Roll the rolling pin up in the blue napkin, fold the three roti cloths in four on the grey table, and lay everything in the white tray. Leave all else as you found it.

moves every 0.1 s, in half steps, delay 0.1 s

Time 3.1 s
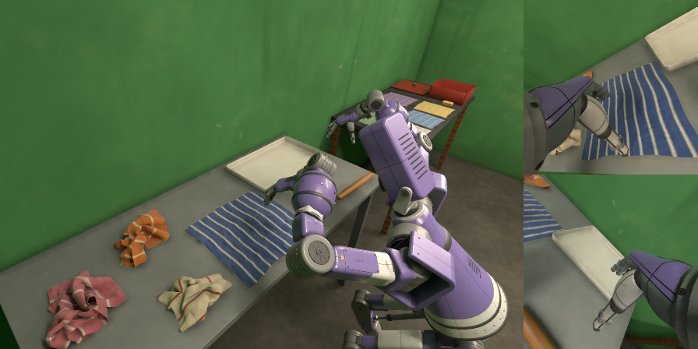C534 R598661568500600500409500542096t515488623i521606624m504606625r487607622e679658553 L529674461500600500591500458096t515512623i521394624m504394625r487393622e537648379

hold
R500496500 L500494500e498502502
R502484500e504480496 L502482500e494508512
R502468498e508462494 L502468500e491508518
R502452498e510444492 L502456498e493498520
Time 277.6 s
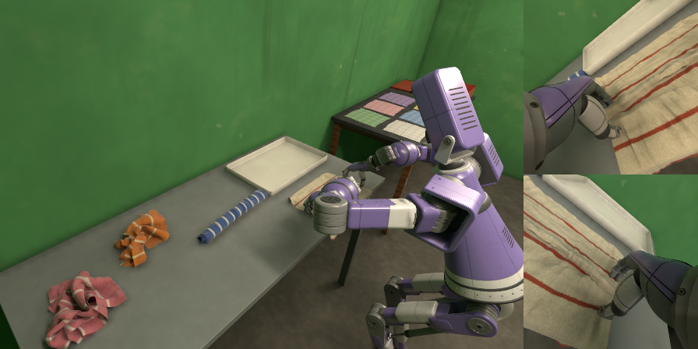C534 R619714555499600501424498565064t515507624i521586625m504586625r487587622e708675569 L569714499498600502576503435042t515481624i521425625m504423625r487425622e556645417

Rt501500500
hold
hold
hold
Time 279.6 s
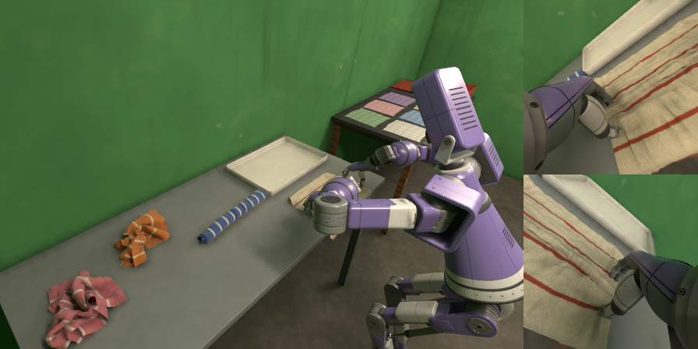C534 R619714555500600501424499565064t515507625i521586625m504586625r487587622e708675569 L569714499498600502576503435044t514482625i521424625m504424625r487424622e556646417

L500506500
Rt500505500i500495500m500496500r500496500 L500506500t500495500i500504500m500504500r500505500
Rt500507500i500494500m500495500r500495500 Lm500505500
Rr500495500 Li500504500m500505500r500506500
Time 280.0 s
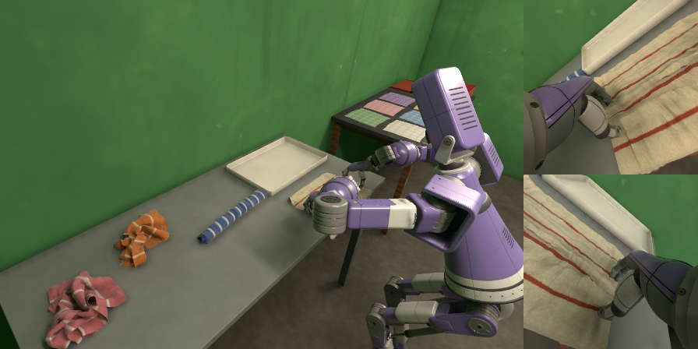C534 R619714555499600501424499565064t515506624i521586625m504586625r487586622e708675569 L569714499499600501576501435042t515482625i521425625m504425625r487425622e556645417

Rt500506500i500495500m500495500r500495500 Lt500494500i500504500m500505500r500506500
Rt500506500i500495500m500495500r500495500 L498508500i500504500m500505500r500506500
Ri500495500r500495500 Lt500494500i500504500m500505500r500506500
Rt500505500i500495500m500495500r500495500 L498506500t500494499i500504500m500505500r500506500
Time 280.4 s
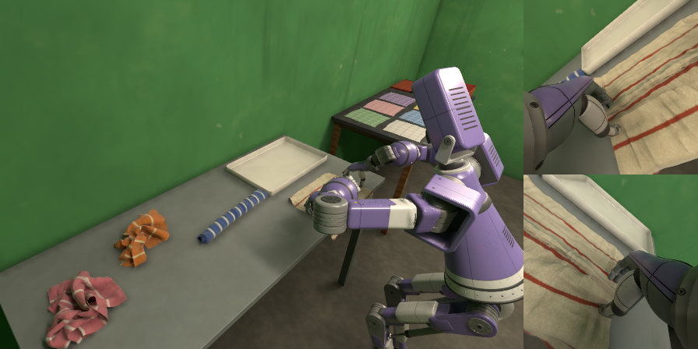C534 R619714555500600501424499565053t515511624i521579625m504580625r487579622e708675569 L569714499499600501576501435033t515479625i521430625m504431625r487433622e556645417

Rt500505500i500496500m500496500r500495500 Lt500493499i500504500m500505500r500506500
Ri500495500m500496500r500495500 Lt500493500i500504500m500505500r500506500
Rt500505500m500496500r500494500 Li500504500m500505500r500506500
Ri500496500m500496500r500494500 L498508500t501495500i500504500m500505500r500506500
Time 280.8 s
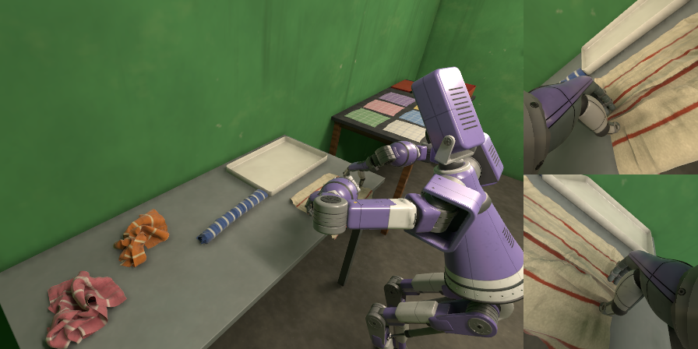C534 R619714555500600500424499565045t515515624i521574625m504575625r487573622e708675569 L569714499499600501576501435022t514473624i521435625m504438625r487440622e556645417

Rt500505500i500496500m500496500r500494500 L498508500t501494500i500504501m500506500r500506500
Ri500496500m500496500r500494500 Lt501493499i500504500m500506499r500506500
Rt501505500i500496500m500496500r500494500 L498506500t500494500i500505500m500506500r500506499
Ri500496500m500496500r500494500 Lt500494500i500507500m500505500r500506499
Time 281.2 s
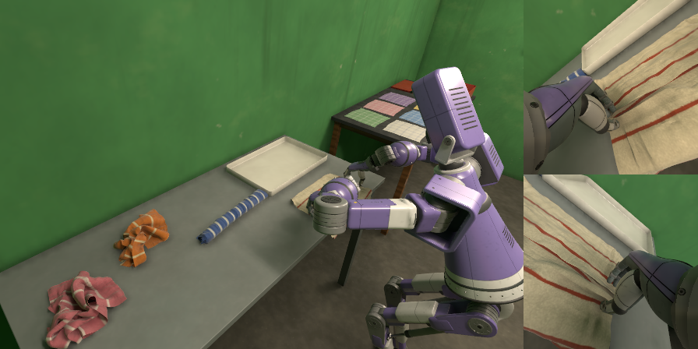C534 R619714555500600500424499565037t514518624i521570625m504570625r487566622e708675569 L569714499499600501576501435012t515468625i521440626m504444626r487447622e556646417

Rt501505500i501496500m500496500r500494500 Lt500495500m500505500
Rt500505500i501496500m500496500r500494500 Lt500493499i500507499m500506499
Ri500496500m500496500r500494500 L498508500t500492499i500507498m500506499
Rt500505500i500496500m500496500r500494500 Lt500497499i500507498
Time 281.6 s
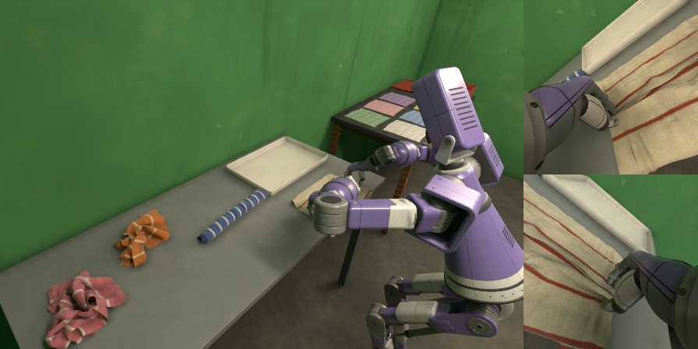C534 R619714555500600500424499565029t515521624i521566625m504565625r487558622e708675569 L569714499499600501576501435003t515465625i521446626m504449626r487453621e556645417

R500506500t500505500i500495500m500496500r500494500 L500508500m500501499
Rt500506500i500495500m500496500r500494500 Lt500494499i500504499m500502499
Rt500506500i500495500m500496500r500494499 Lt502483496i499505498m500505498
R500508500t500506500i500495500m500496500 Lt503471490i498512495m501508496
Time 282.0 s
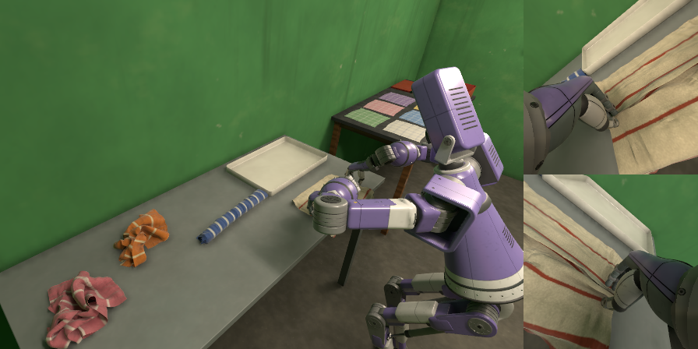C534 R619714555500600500424500565021t515525624i521561625m504560625r487551622e708675569 L569714499499600501576502435002t514466625i521449626m504450626r487453621e556646417

Rt501506500i500495500m500496500 Lt505462482i498519491m501512494
Rt501507500i500495500m500496500 L498506500t505464482m501512494
R500506500t501507500i500495500m500496500
Rt500507500i500494500m500495500 Li499520490
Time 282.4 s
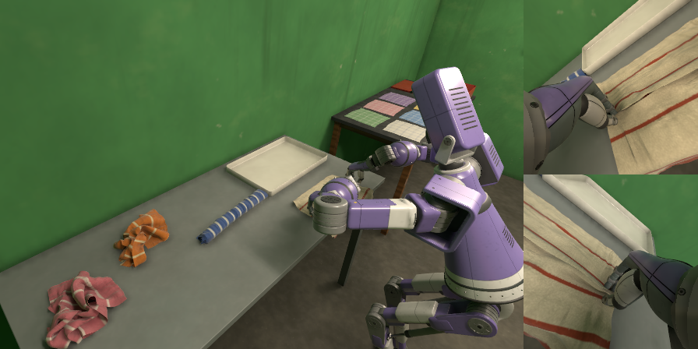C534 R619714555500600500424500565011t515530625i521555626m504556625r487547621e708675569 L569714499499600501576502435000t514462625i520449626m502451626r487453621e556646417

Rt500508499i500494499m500495500 L498508500t505465483m503512494
Rt500509499i500494498m500495500
Rt500503500m500495500 L500508500i498520491
Rt501513496i499493497m500497498
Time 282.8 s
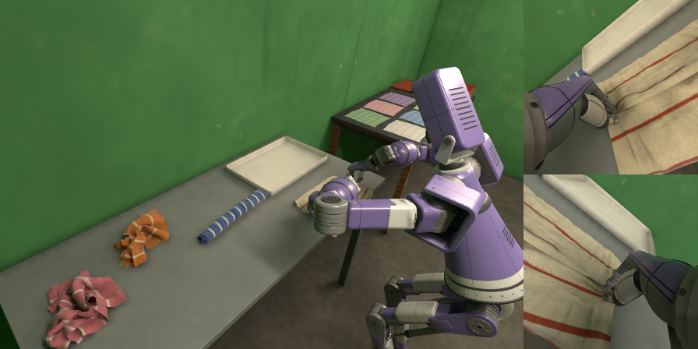C534 R619714555500600500424500565001t514534625i521550625m504551626r487547621e708675569 L569714499499600501576502435000t516462625i522449626m508450626r487453621e556646417

Rt503526490i498486494m501494496 L502508500
Rt505537483i497480491m501491494 L502506500t503464482
hold
hold
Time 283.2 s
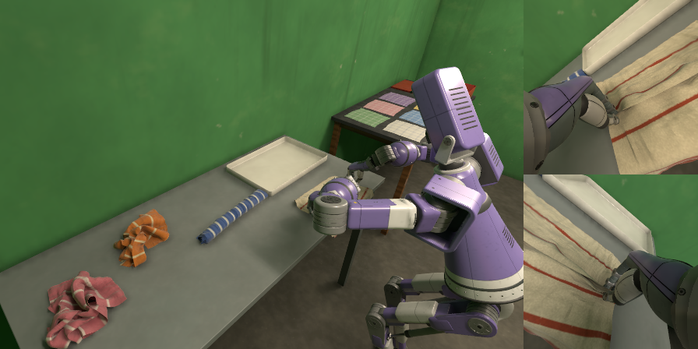C534 R619714555500600500424500565000t515535625i523550625m504551626r487547621e708675569 L569714499499600501576502435000t517462625i521449626m508450627r487453621e556646417

Ri497480490m501489494 L500508500
hold
hold
Rm498489495
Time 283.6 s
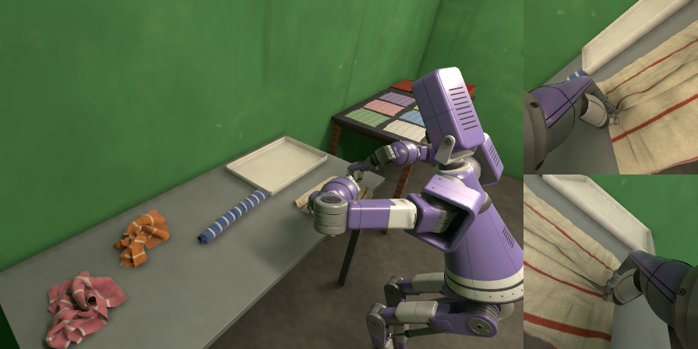C534 R619714555500600500424499565000t514535625i521549625m507551625r487547621e708675569 L569714499499600501576502435000t517462625i521449626m508450627r487453621e556646417

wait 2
Rt505537483
hold
R502504500 L502504500
R502500500 L502500500
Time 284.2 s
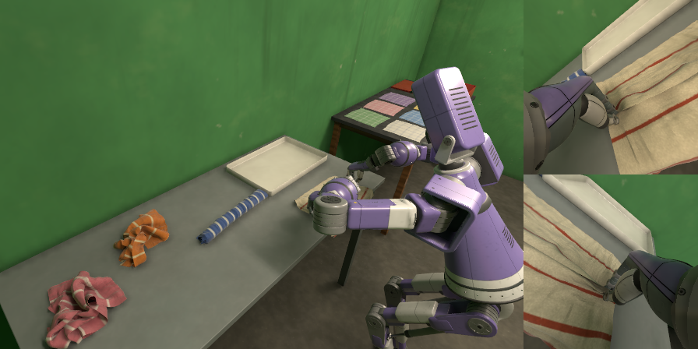C534 R619714555500600500424499565000t514535625i521549625m506550626r487547621e708675569 L569714499499600501576502435000t517462625i521449626m508450627r487453621e556646417

R500494502 L500494500
R500486500 L500486498
R500478500 L500478498
R500474498 L500474500
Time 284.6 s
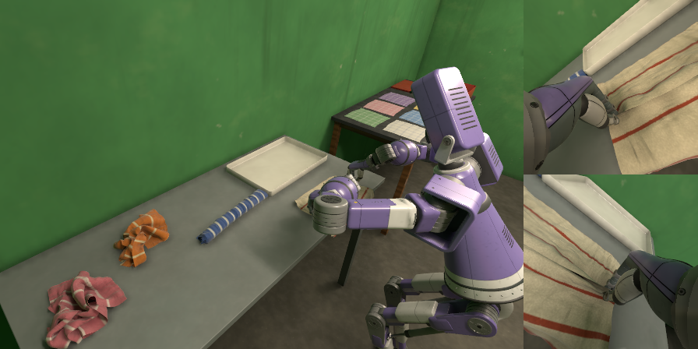C534 R619713555500600500424500565000t514535625i521549625m506550626r487547621e707675569 L569713499499600501576501435000t517462625i521449626m508450627r487453621e556645416

R500472500 L500470500
R498468500 L502468500
R500466500 L500464500
R500462500 L500464498
